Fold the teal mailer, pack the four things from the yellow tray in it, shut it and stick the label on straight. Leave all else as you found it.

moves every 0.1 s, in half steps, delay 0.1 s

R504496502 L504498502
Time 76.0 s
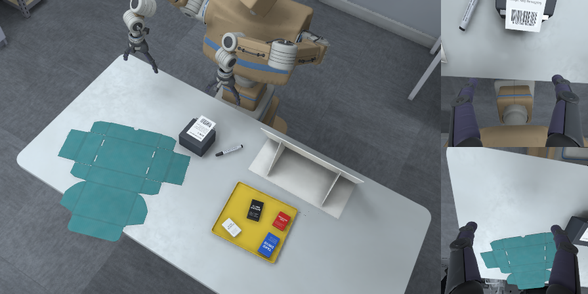C559 R435847557500600500590500457126t500426646i500574647e433770611 L523865532500600500410500543126t500575646i500426647e572779512

L504496502
Re504506497 Le501504503
R502496501e508512497 L502496501e503508504
R502494501e510516498 Le505512504
Re512518497 Le506516505
Re512520497 Le505516507
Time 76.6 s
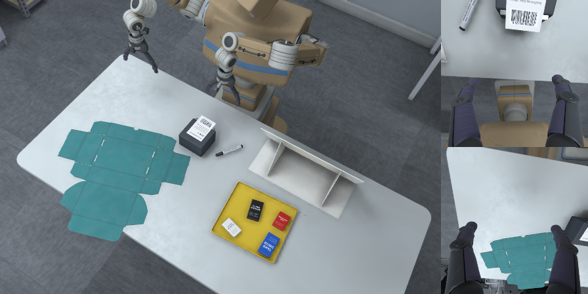C559 R435847557500600500590500457126t500426646i500574647e434773611 L523865532500600500410500543126t500575646i500426647e573781513

R504498502e513522495 Le505518507
Re516518494 Le505518509
Re520514496 Le505518509
Re518510495 L504498502e504514506
R504498502 L504500502e500510504
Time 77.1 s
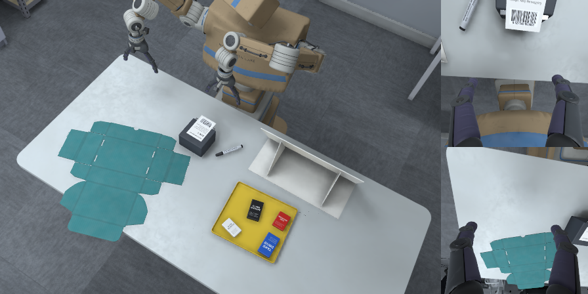C559 R435847557500600500590500457126t500426646i500574647e438776611 L523865532500600500410500543126t500575646i500426647e574785515

Le499506502
hold
hold
Rt500502500i500498500 Lt500498500i500502500
Rt500512500i500488500 Lt500488500i500512500
L502498501t500488500i500512500e502496505
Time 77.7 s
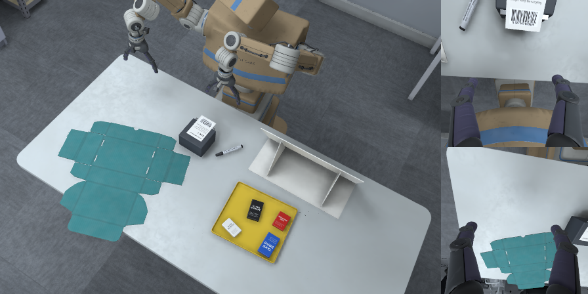C559 R435847557500600500590500457126t500427646i500572647e439777611 L523865532500600500410500543126t500573646i500427647e575786515

Rt500510499i500489499 Lt500489500i500511500e501494507
Rt500507499i500490499 Lt500493500i500511500
Rt500506500i500489500 Lt500494500i500511500
Rt500506500i500488500 Lt500495500i500511500
Rt500506500i500487500 Lt500495500i500511500
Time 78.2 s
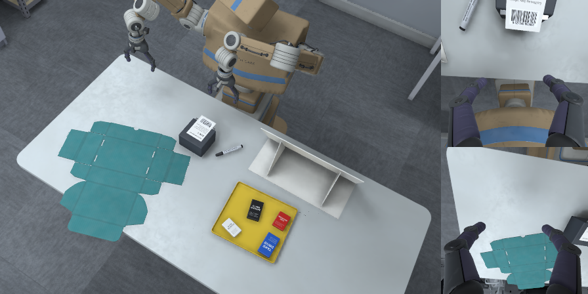C559 R435847557500600500590500457094t500443646i500553647e439778611 L523865532500600500410500543094t500557646i500447647e575785516

Rt500507500i500488500 Lt500493500i500511500
Rt500508500i500488500 Lt500492500i500511500
Rt500508500i500488500 Lt500492500i500511500
Rt500508500i500488500 Lt500492500i500512500
Rt500508500i500488500 Lt500492500i500512500
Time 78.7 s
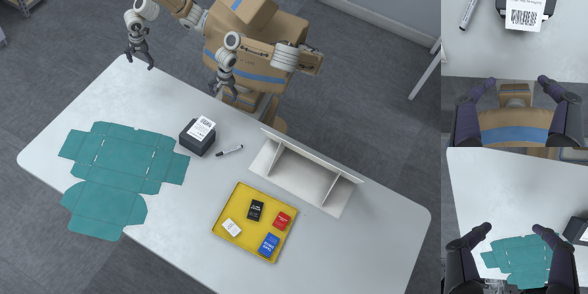C559 R435847557500600500590500457065t500454646i500536647e439778611 L523865532500600500410500543068t500547646i500462647e575785516

Rt500508500i500488500 Lt500492500i500512500
Rt500512500i500490500 Lt500489500i500512500
Rt500512500i500495500 Lt500488500i500506500
Rt500512500i500497500 Lt500488500i500505500
Rt500511500i500498500 Lt500490499i500502499
